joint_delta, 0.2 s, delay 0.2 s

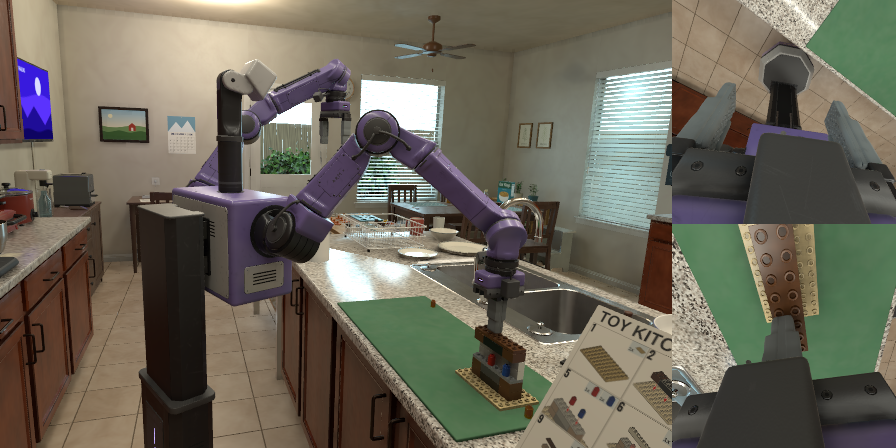R joints 154 20 -46 99 23 -58 75, 367 -578 140, 0 -1 -100, -92 39 0, 0. L joints 154 -3 33 39 57 -159 95, 477 99 527, 0 0 -100, 0 -100 0, 94. Torso joints 810. Base. Camera -520 -1046 523, 65 74 -18, 75 -66 3

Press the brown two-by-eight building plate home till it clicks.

R506496497502504486504501 L492493498483525474522500 T499 B500500500
